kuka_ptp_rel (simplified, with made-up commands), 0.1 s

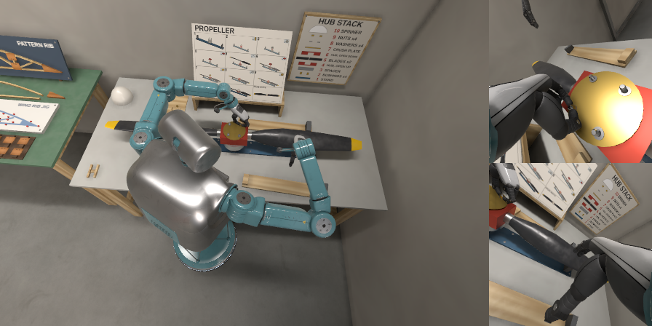R joints 77 69 -39 126 79 -90 35, 450 -288 293, 0 0 -100, 97 26 0, 96, tips 15 -22 118, 21 115 118, 4 117 120. L joints 102 32 -96 91 108 -52 -27, 519 49 169, 0 1 -100, -18 98 0, 3, tips 18 -33 107, 19 -58 108, 7 -44 63. Torso joints 275. Base. Camera -155 -367 1199, 42 23 -88, 55 -83 4

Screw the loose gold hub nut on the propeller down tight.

L: PTP_REL {A1 -1.26, A2 -2.15, A3 1.93, A4 -4.41, A5 2.88, A6 -5.13, A7 -8.77}
L: GRIP(0.0)
